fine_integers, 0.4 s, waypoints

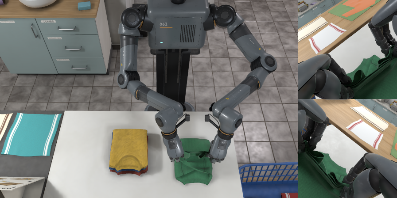R 634 -6 116, -21 13 -97, 96 19 -18, 0, tips 17 35 125, 24 51 125, 6 51 126, -13 48 121. L 640 130 119, -21 -13 -97, -96 21 18, 0, tips 15 -37 124, 24 -51 125, 6 -53 126, -13 -47 121. Base. Camera 1210 -100 1284, -60 -3 -80, -1 100 -3
63428,-583,11621,-18563,-22183,505,0,1671,3492,12460,2379,5074,12503,560,5137,12570,-1263,4784,12127,63991,13000,11882,18280,-22434,-414,0,1495,-3669,12435,2382,-5114,12515,560,-5280,12642,-1259,-4733,12117,0,0,0

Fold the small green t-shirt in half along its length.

65721,-732,8389,-18276,-21700,1476,0,2281,7728,10244,2179,2580,11202,560,3718,11745,-1222,4838,12128,66253,13012,8818,18086,-21857,-1379,0,2234,-7794,10261,2198,-2690,11336,560,-3814,11837,-1294,-4726,12119,-4,1,2
